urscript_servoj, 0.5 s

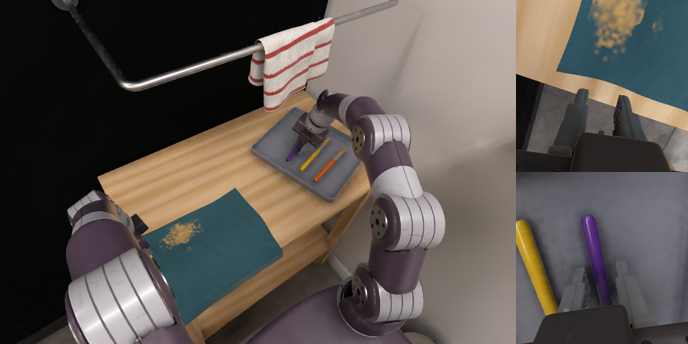R joints 30 28 40 56 16 47 -150, 530 -404 25, 24 9 -97, 91 33 26, 30. L joints 1 7 41 83 14 48 -91, 459 155 65, 4 -17 -98, -99 -16 -1, 30. Torso joints 635. Base. Camera 92 150 785, 45 -40 -80, -58 -81 8
servoj([0.5162, 0.4810, 0.7055, 0.9852, 0.2772, 0.8184, -2.6131]) # right
rq_move(174) # right
servoj([0.0159, 0.1244, 0.7094, 1.4508, 0.2404, 0.8331, -1.5863]) # left
rq_move(175) # left
set_torso([0.635])
set_base([0.000, 0.000, 0.0000])

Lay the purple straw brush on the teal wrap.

servoj([0.5163, 0.4928, 0.7086, 0.9803, 0.2808, 0.8089, -2.6173]) # right
servoj([0.0155, 0.1260, 0.7090, 1.4496, 0.2400, 0.8337, -1.5857]) # left
set_base([0.000, 0.000, 0.0001])
